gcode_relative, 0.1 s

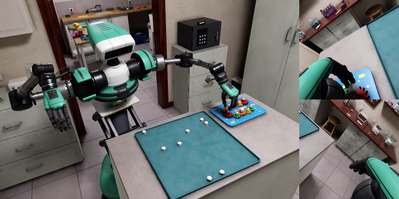R 359 -381 1148, 0 -1 -100, 100 -8 0, 96, tips 15 -12 123, 21 106 124, 4 106 125, -13 107 122, -28 104 102. L 565 432 963, 1 0 -100, -100 -9 -1, 13, tips 15 -30 124, 24 -59 125, 6 -58 125, -10 -42 57, -22 -41 52. Base. Camera 1177 -467 1665, -72 45 -52, 57 82 -7

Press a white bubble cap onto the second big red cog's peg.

T2 G91 G1 X-1.7 Y3.5 Z-4.3 A-0.3 B0.4 C0.2 S0.5
